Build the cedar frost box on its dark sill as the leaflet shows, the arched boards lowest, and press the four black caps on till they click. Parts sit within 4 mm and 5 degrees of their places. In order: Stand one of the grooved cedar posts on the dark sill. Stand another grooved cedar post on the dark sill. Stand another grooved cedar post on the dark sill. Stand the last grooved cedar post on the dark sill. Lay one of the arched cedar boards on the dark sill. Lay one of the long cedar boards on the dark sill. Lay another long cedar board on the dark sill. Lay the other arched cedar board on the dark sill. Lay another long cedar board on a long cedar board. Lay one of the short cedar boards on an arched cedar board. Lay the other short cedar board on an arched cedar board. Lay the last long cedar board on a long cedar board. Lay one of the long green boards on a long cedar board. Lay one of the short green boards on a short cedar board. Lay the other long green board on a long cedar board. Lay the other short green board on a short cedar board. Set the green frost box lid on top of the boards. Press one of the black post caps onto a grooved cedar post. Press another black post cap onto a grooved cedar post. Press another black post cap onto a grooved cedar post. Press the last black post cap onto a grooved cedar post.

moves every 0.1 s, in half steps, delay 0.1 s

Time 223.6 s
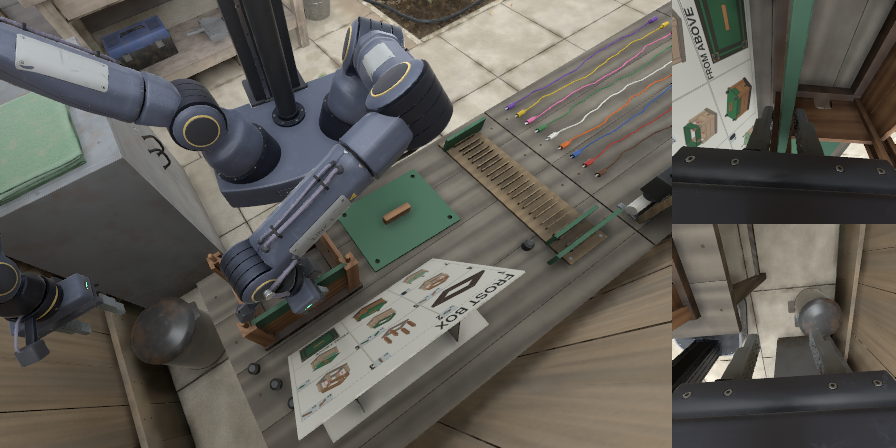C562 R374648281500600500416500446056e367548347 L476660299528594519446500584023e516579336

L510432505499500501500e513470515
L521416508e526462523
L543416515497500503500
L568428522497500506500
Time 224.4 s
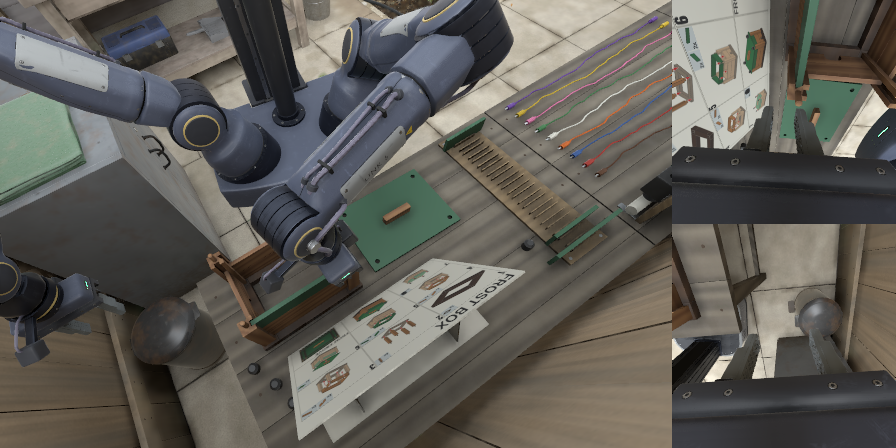C562 R374647281500600500416500446056e367548347 L495637304525596516446500584023e534563349

L610500536497500503500e575482562
L610504536e566484564
L609506534500500503500e559488563
L609508534e555490567
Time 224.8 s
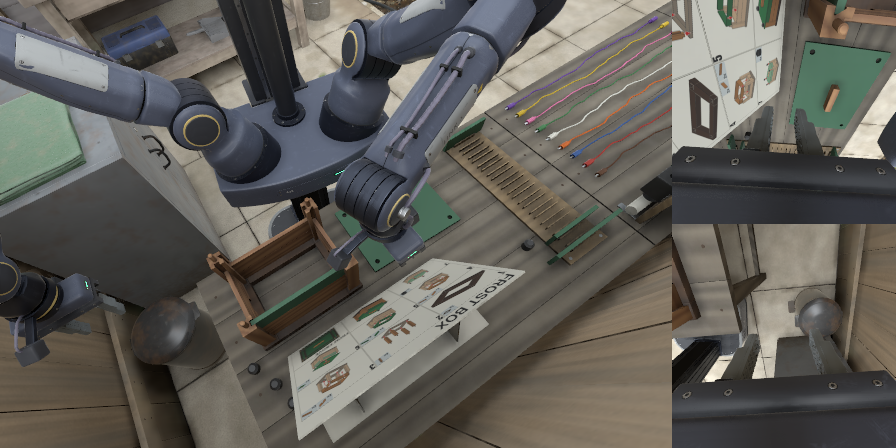C562 R374647281500600500416500446056e367548347 L518637310523596514446500584023e551559362

L610512536499500501500e549492566
L613514536497500503500e545496565
L612514534e541498563
L610516536499500501500e537500559
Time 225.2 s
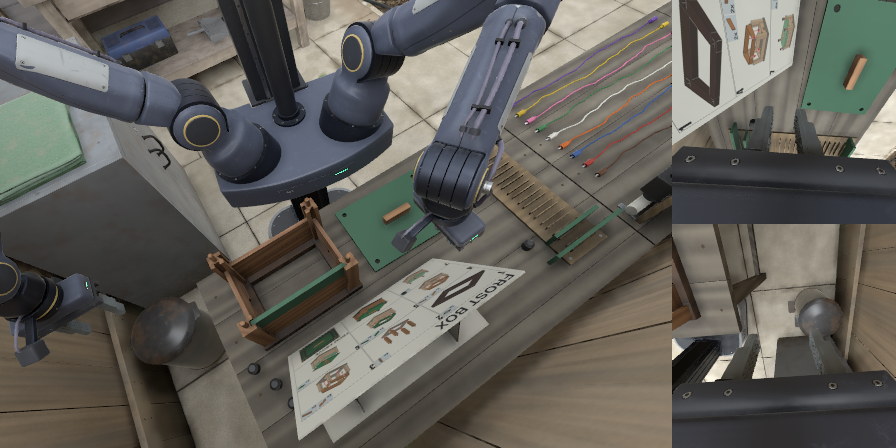C562 R374647281500600500416500446056e367548347 L541639317521597513446500584023e561558376

L610518536499500501500
L610520536497500503500
L609522534
L609524534499500501500
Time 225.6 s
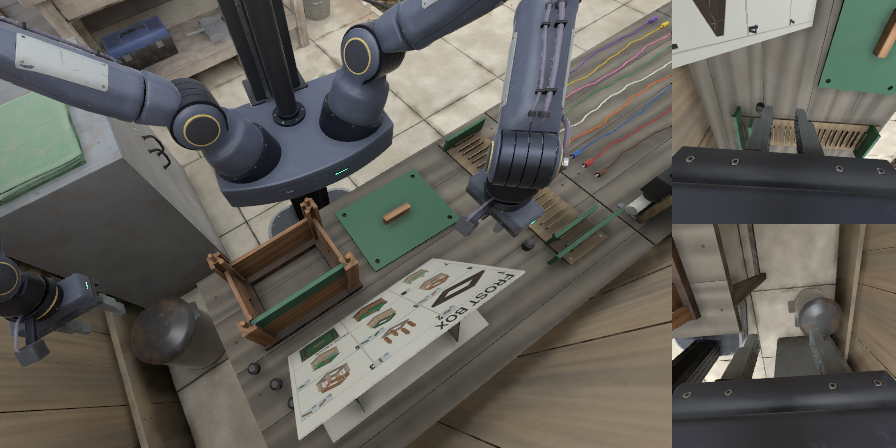C562 R374647281500600500416500446056e367548347 L564643323519597512446500584023e568558388

L607524533500500503500e528520534
L609526534e529526533
L607528535497500503500e528528528
L606528534e527528527
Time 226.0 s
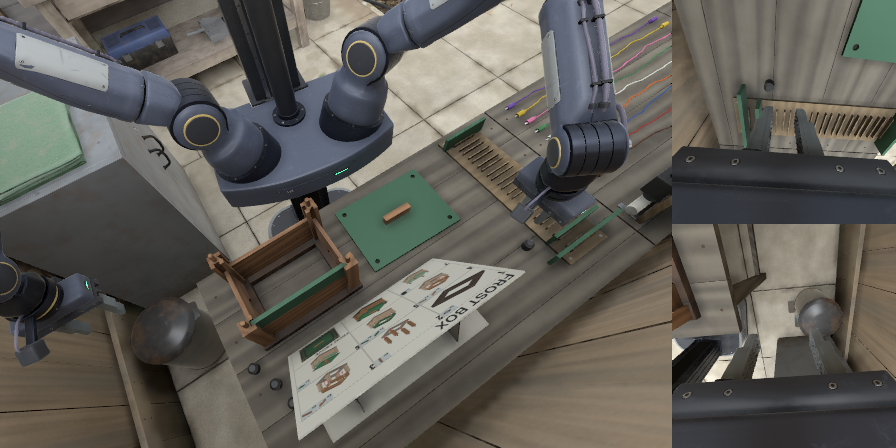C562 R375647281500600500416500446056e367548347 L587649330517598512446499584023e574561395

L607530535497500503500
L603534534497500503500
L604538535497500503500
L598542531497500503500
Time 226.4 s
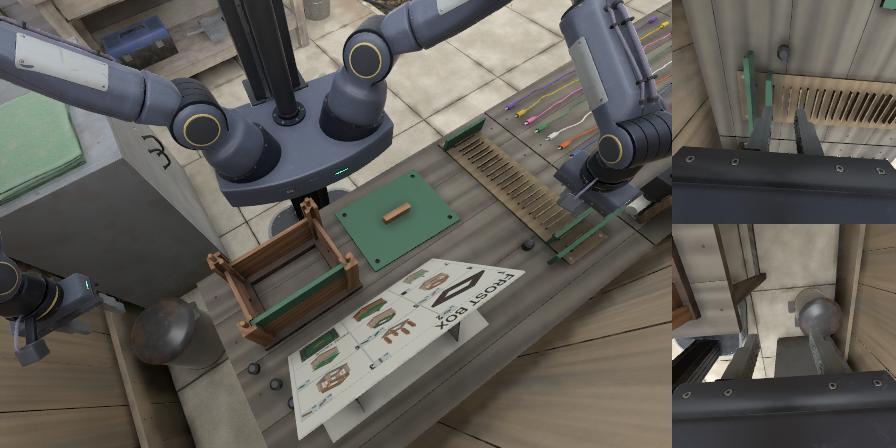C562 R375647281500600500416500446056e367548347 L609655336515598510446499584023e580568400

L583550530497500503500
L561552523497500503500
L536542513e518544502
L515528505e511530501
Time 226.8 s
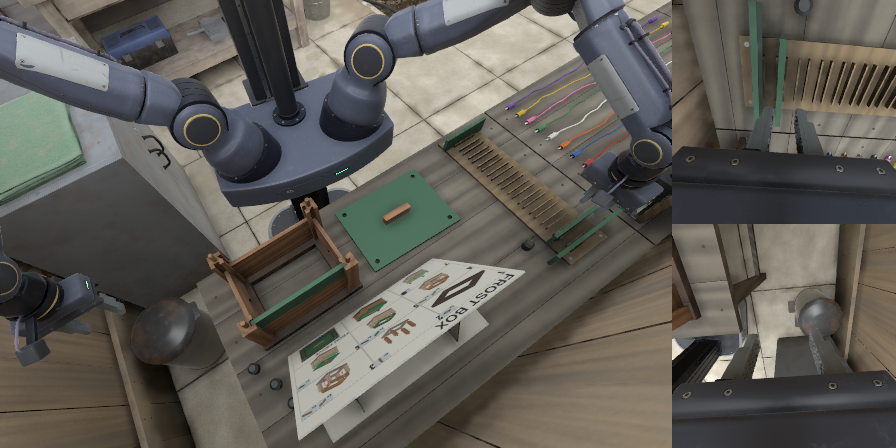C562 R375647281500600500416500446056e367548347 L627665342512599508446499584023e585578401

L503514503e504512499
hold
hold
hold
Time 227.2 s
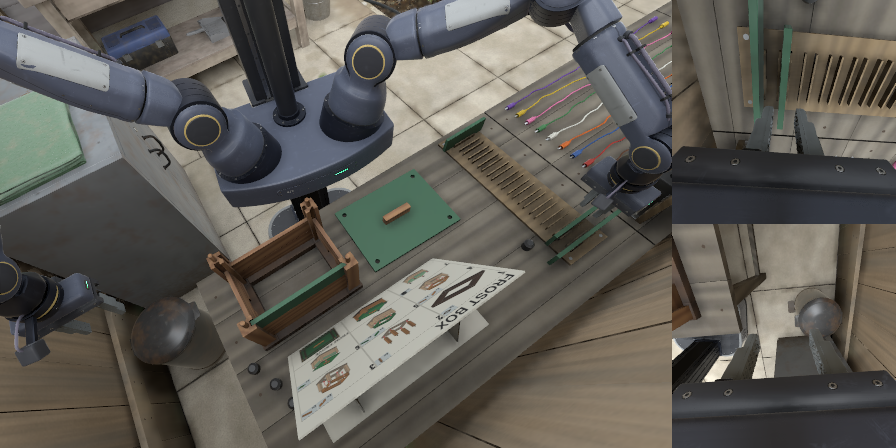C562 R375647281500600500416500446056e367548347 L629669342512599508446500584023e587582401

L499498501499500501500
hold
L500506500
L500518500
L500538500
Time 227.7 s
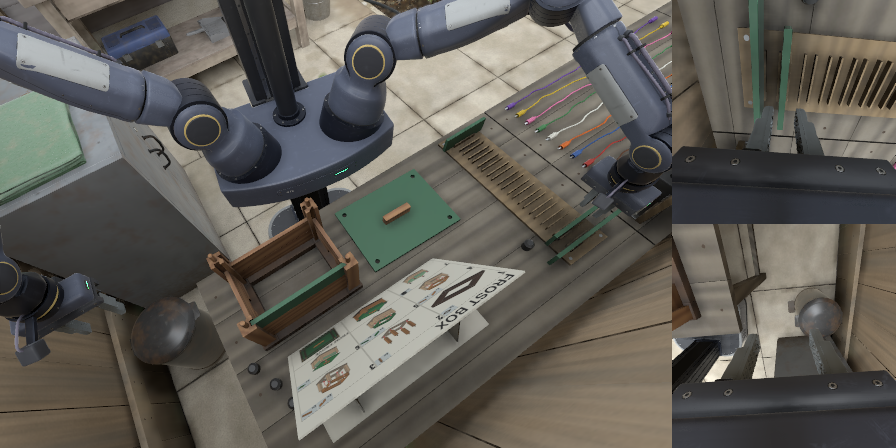C562 R375647281500600500416500446056e367548347 L629670342511599507446500584023e587582401

L501556501500498500500
L501564499
L500562500
L499548501
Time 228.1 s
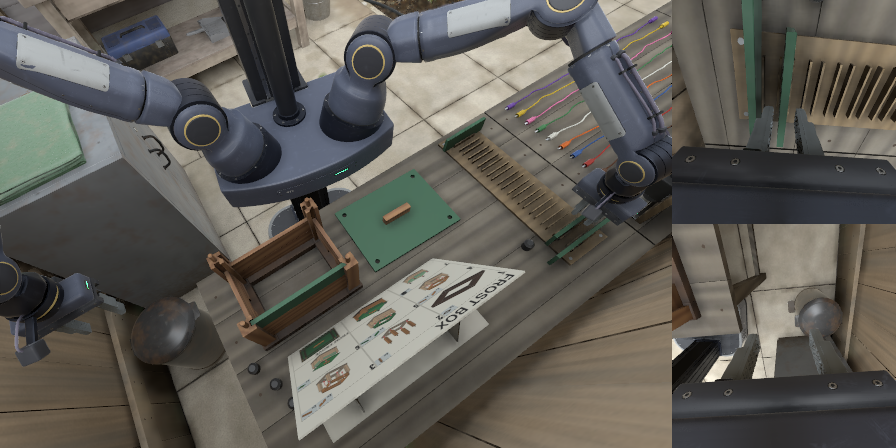C562 R375647281500600500416500446056e367548347 L629680342511599508445499584023e588588399

L499532501
L499516501
hold
hold
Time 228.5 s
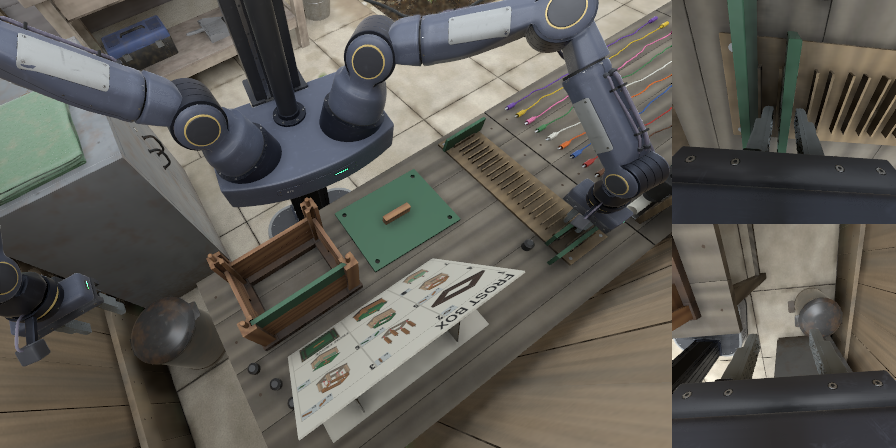C562 R375647281500600500416500446056e367548347 L629688342511599508445500584023e589592397

L499498501500500500477
hold
hold
hold
hold
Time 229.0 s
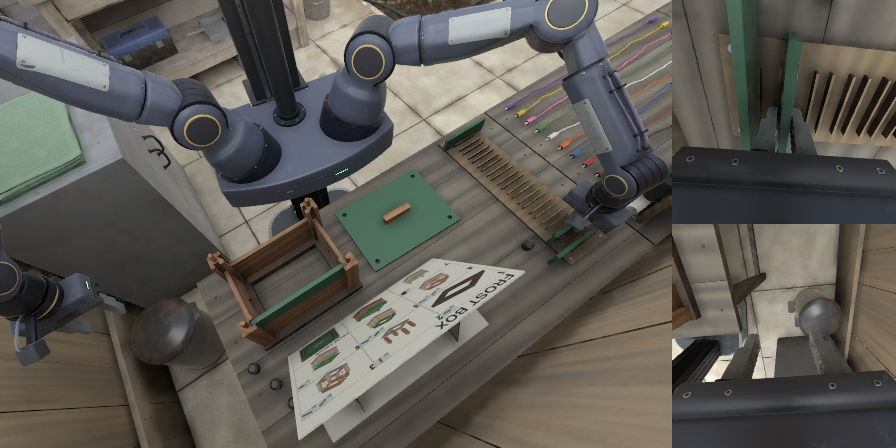C562 R375647281500600500416500446056e367548347 L629688342511599508445499584009e589592397

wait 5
L499498501
hold
hold
L499482501
L497462500
L492436500499504499500e493464517
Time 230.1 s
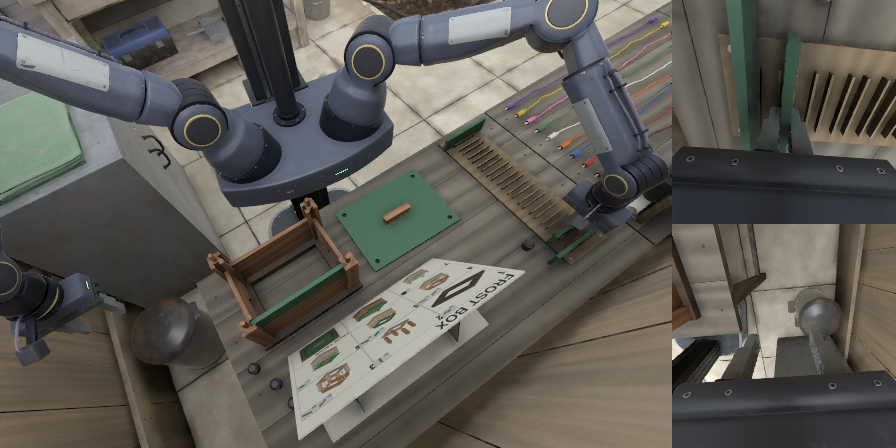C562 R375647281500600500416500446056e367548347 L629687342511599508445499584008e589592397

L480418499500510500500
L460414498500520500500
L438420494500528500500
L418426493499534501500
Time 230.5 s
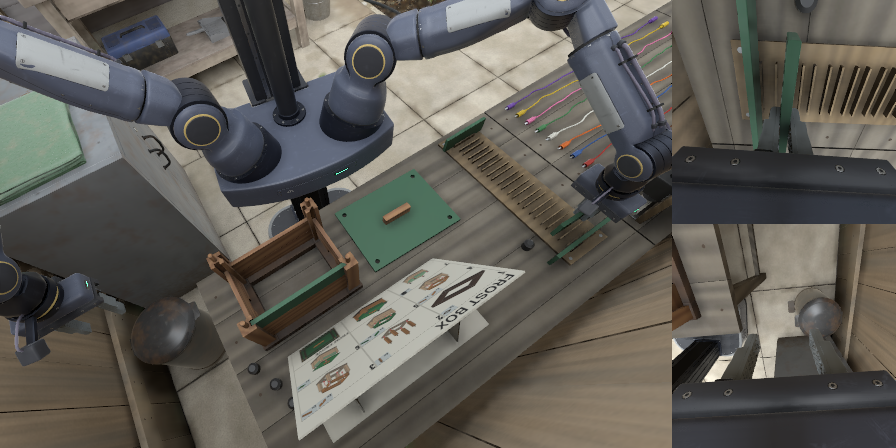C562 R375647281500600500416500446056e367548347 L625673341512599507452500588008e587581401

L406432491500536503500
L401442489501532501500e472448517
L396448486500532500500
L394454487500530500500
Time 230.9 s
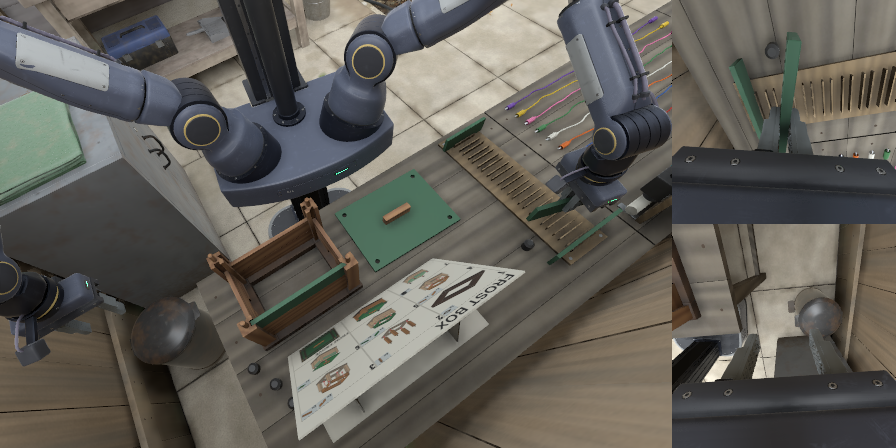C562 R375647281500600500416500446056e367548347 L606658339513599503474500597008e580568406

L394454487501530501500
L392456487501528501500
L392460487500528503500e475470499
L390462486499528501500e479476495
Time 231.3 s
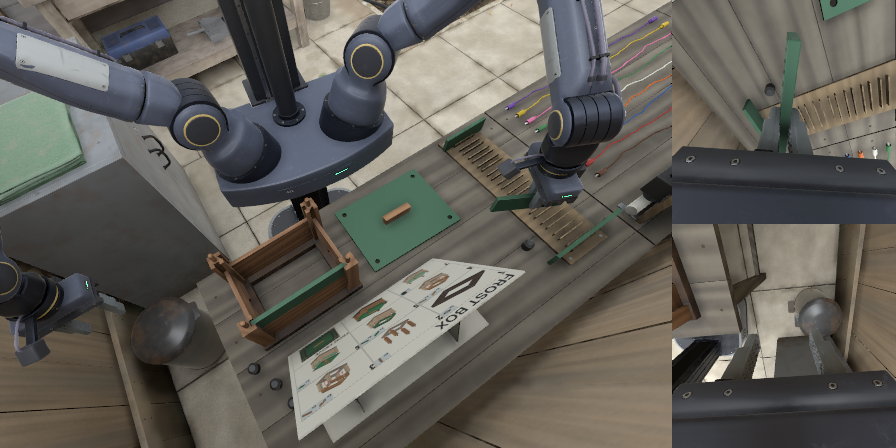C562 R375647281500600500416500446056e367548347 L585649336514599501496500600008e574558407

L387466486499528501500
L387468486500526500500
L387468486501528501500
L390470486501528501500
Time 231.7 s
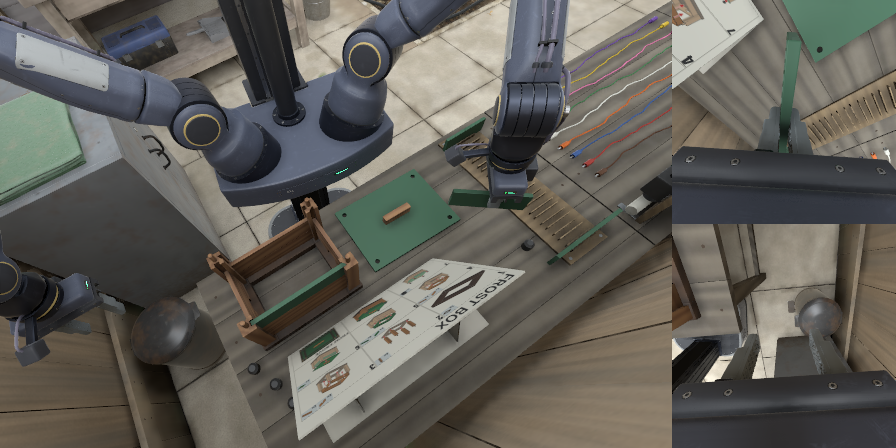C562 R375647281500600500416500446056e367548347 L561642333514599498516500599008e569553405

L389474487500528500500e488496465
L387474486499528501500e489500458
L387476486499528501500e487502450
L387478486501528501500e483502440
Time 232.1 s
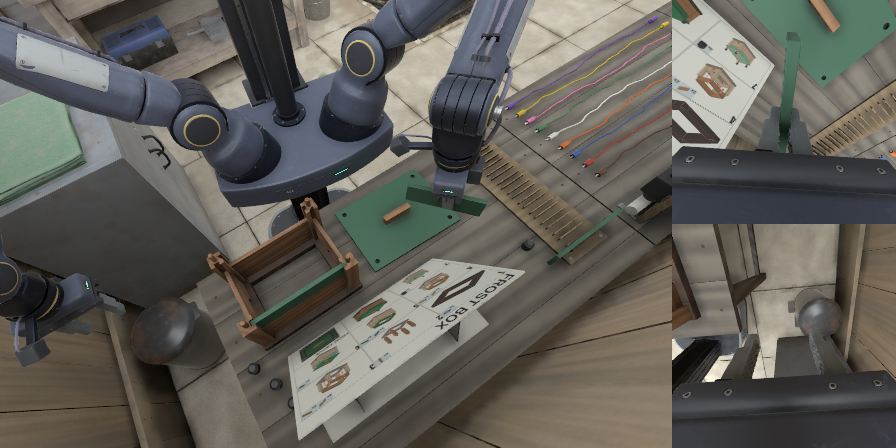C562 R375647281500600500416500446056e367548347 L538636331513599495535500594008e565551398

L386482487501530501500e479506432
L386482484500532500500e477510427
L387486486499534501500
L387488486499536501500
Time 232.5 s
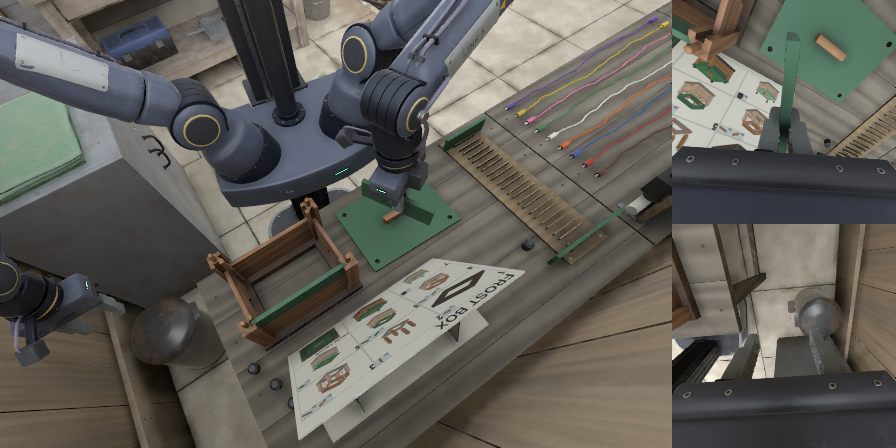C562 R374647281500600500416500446056e367548347 L515632327512599493554499584008e561552385

L394494487500538500500
L401502489500538500500
L416512490500536503500
L434524492500528503500e470526443
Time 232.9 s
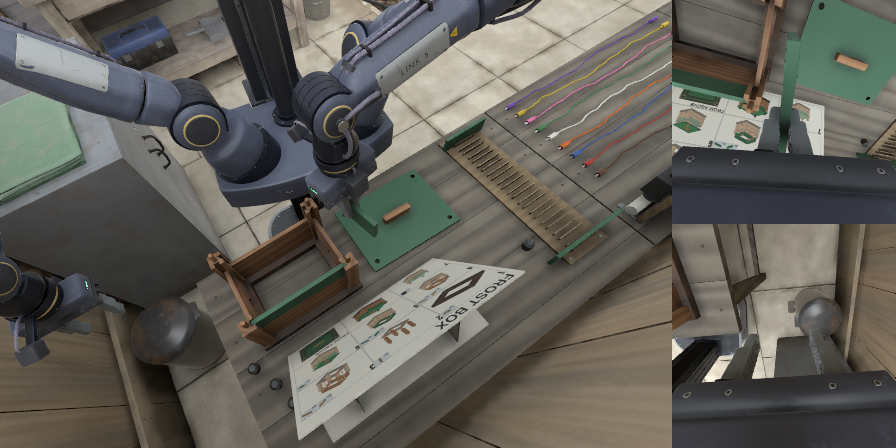C562 R374648281500600500416500446056e367548347 L492631325510599490575499566008e552554369

L453534496499518501500e478526452
L477532499500510500500
L491522502
L500510503
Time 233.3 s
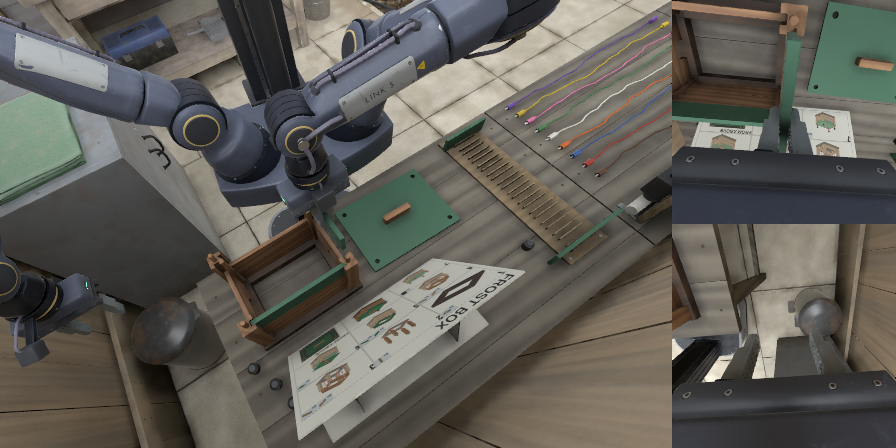C562 R374647281500600500416500446056e367548347 L481637323507599489584500554008e547559359

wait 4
L503500503
hold
hold
hold
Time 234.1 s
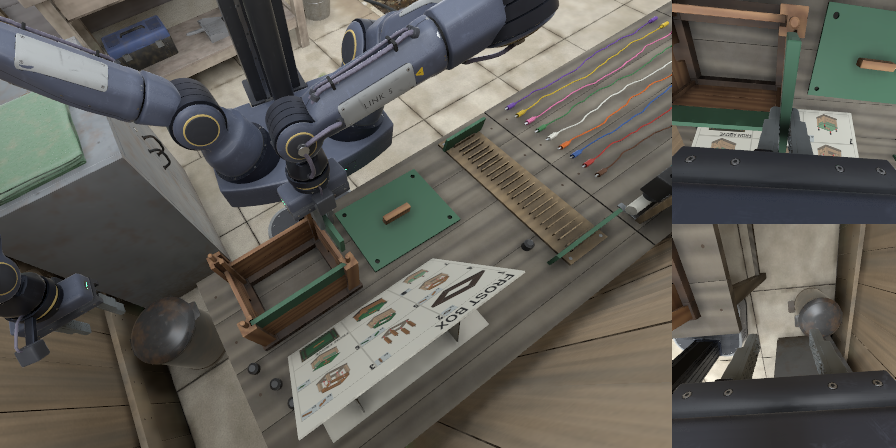C562 R374647281500600500416500446056e367548347 L481639323507599489584500554008e547560359

L503500503
L506504503497498500500
L506510503
L503510503
L500510503
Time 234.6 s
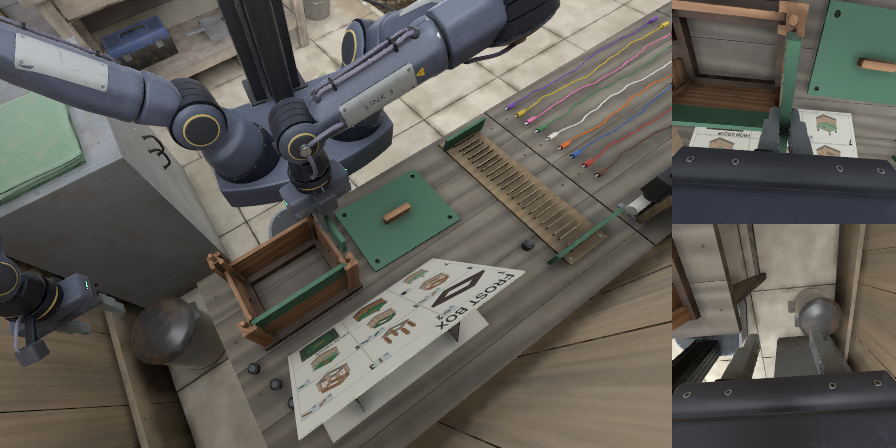C562 R374647281500600500416500446056e367548347 L482641323508599488584500555008e547560359

L500510503
L500510503
L500510503
L501510504
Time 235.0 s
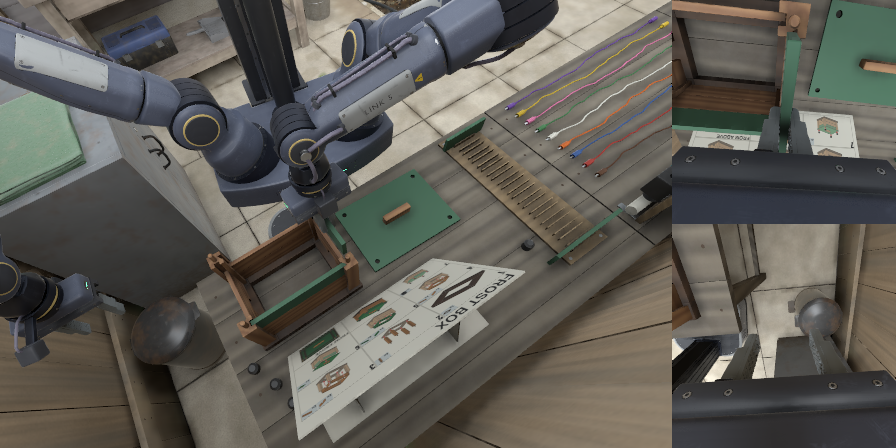C562 R374647281500600500416500446056e367548347 L482643323507599488584500555008e547561358

L503510503
L501510501
L501510501
L500510503
